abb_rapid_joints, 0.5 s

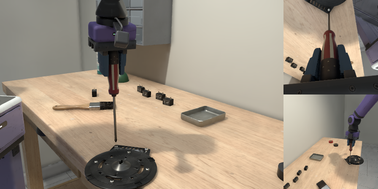R joints -22 21 -6 121 17 42 60, 689 104 208, -8 14 -99, -83 -56 -2, 27. Camera 836 -495 331, -12 95 -29, 99 13 1
MoveAbsJ [-22.2,20.7,-5.8,120.8,17.1,41.6,59.7], vmax, fine, tool0;
g_MoveTo 27.3;

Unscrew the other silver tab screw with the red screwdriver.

MoveAbsJ [-34.6,19.1,-18.9,124.7,24.9,31.9,111.5], vmax, fine, tool0;
g_MoveTo 17.6;
